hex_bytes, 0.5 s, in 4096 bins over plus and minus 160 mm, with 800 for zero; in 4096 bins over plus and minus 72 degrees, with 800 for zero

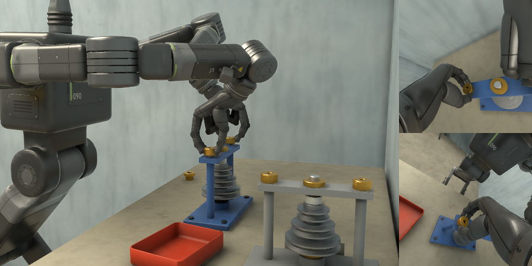R 23 189 986, 0 100 1, -85 -1 52, 22, tips 16 28 124, 24 65 125, 6 65 124, -11 43 56, -22 42 51. L 78 187 1132, 0 100 -1, -100 0 -1, 22, tips 15 -28 124, 24 -65 125, 6 -64 125, -10 -43 56, -22 -42 51. Base. Camera 1168, 0 15 99, 100 1 0

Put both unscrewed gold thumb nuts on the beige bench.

8078017C07F97FC683ED27FC7C081E80481F80C80080D8078008008008008008007FA8047B9801801685EB17E986F8248007CE8128007D2813800800800800800800800800800
